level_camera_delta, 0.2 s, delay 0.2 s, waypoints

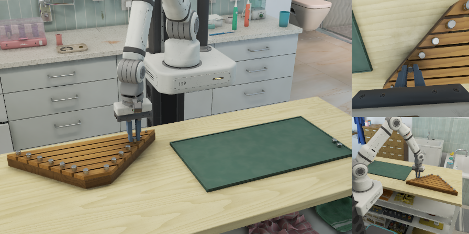R -129 676 1204, 0 100 0, -94 0 -35, 14. Base. Camera 746, 0 45 89, 100 -1 0

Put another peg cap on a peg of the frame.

R498506500500499501486 B501500500
